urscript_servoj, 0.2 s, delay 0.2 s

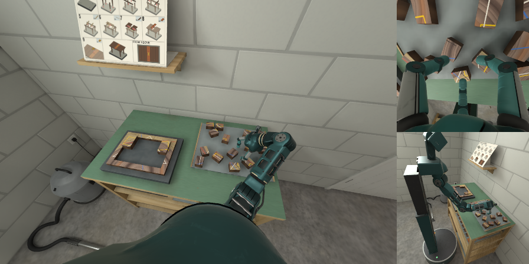R joints 32 35 85 55 -103 121, 546 -152 107, 11 21 -97, -64 -73 -23, 61, tips 0 -39 153, 33 19 153, -33 19 152. Torso joints 689. Base. Camera 106 15 731, 64 13 -75, 20 -98 0
servoj([0.5656, 0.6093, 1.4871, 0.9612, -1.7994, 2.1205])
rq_move(150)
set_thumb([0.000, -0.039, 0.153])
set_index([0.033, 0.019, 0.153])
set_middle([-0.033, 0.019, 0.152])
set_torso([0.689])
set_base([0.000, 0.000, 0.0000])

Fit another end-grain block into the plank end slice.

servoj([0.6401, 0.5531, 1.4782, 0.9600, -1.7175, 2.0248])
rq_move(149)
set_index([0.034, 0.019, 0.153])
set_middle([-0.034, 0.019, 0.152])
set_base([0.000, 0.000, 0.0002])
